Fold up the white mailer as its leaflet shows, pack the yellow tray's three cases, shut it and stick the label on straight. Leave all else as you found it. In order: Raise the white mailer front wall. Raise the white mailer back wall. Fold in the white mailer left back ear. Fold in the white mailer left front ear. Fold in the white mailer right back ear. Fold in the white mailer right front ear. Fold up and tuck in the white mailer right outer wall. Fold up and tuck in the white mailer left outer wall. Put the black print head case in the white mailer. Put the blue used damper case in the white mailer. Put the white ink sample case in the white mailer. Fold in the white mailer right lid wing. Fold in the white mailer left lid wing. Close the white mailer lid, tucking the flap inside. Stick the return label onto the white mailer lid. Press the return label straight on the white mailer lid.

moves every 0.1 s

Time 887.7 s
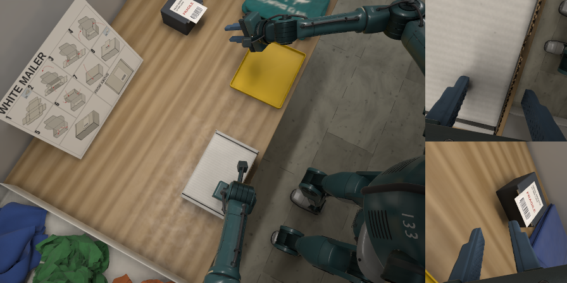C575 R510721403430560539459421546030e623674378 L511737265492600503589508456064e505644200

R470509558518492499500
R472508553516493499500
R482504533510496500500
R493501514505498500500
hold
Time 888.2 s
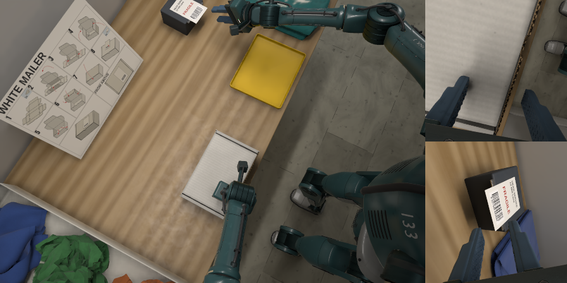C575 R501724421427553543455415527030e609674375 L511737265492600503589508456064e505644200

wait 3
R498501500
hold
hold
R500501500
hold
hold
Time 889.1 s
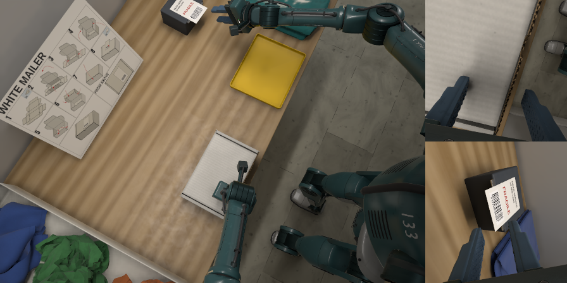C575 R500724420427553543455415527030e609675375 L511737265492600503589508456064e505644200

L500503500
R499500500e500499501 Le500502500
Re501501502 Le500504499
Re502504503 Le500505498
R500500501e503507504 Le501507497
Re503508504 L500502500e501509496
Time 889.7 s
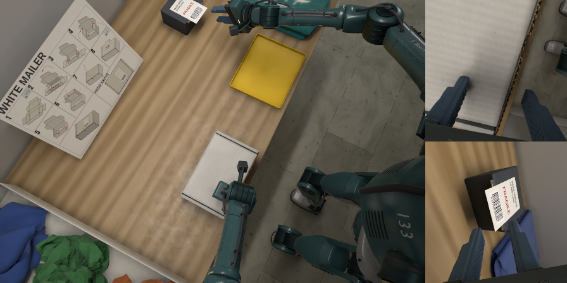C575 R500724421427553543455415527030e610676376 L511737265492600503589508456064e505645199

Re503509504 Le501510495
Re504510504 Le501510495
Re504512504 Le502511495
Re503513503 Le502512495
Re503512503 Le502512495
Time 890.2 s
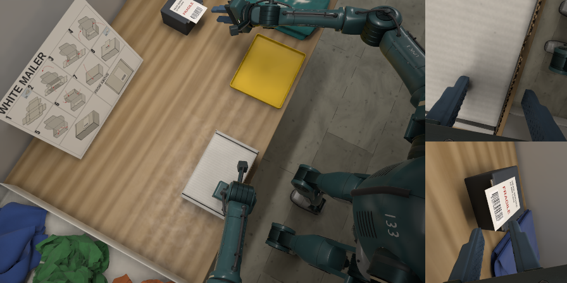C575 R500724421427553543455415527030e612682378 L511737265492600503589508456064e506650196

Re502511503 L500503500e502511496
Re502512502 Le502511496
Re501511502 Le502511496
Re501509502 Le502510497
R499501500e501507501 L499504500e501509498
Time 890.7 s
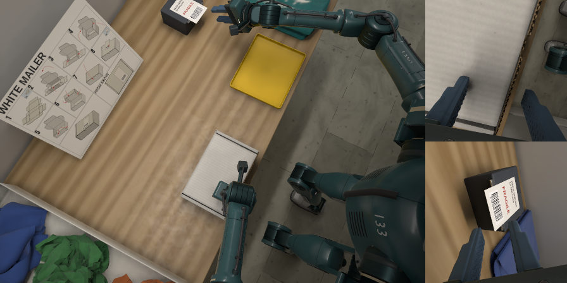C575 R500724420427553543455415527030e613688379 L511737265492600503589508456064e507655194

Re500506501 Le501507499
hold
hold
hold
hold
